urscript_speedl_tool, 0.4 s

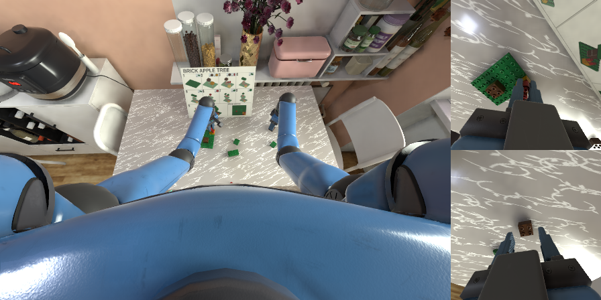R 303 807 505, 0 100 0, 65 0 76, 52. L -92 812 486, 0 100 0, 78 0 62, 15. Base. Camera 858, 0 92 38, 100 0 0

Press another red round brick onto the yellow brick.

speedl(in_tool([0.002, 0.002, 0.023, 0.00, 0.00, 0.00]), a=5) # right
rq_move(114) # right
speedl(in_tool([-0.003, 0.000, 0.008, 0.00, 0.00, 0.00]), a=5) # left
rq_move(255) # left
set_base([0.000, 0.000, 0.000])
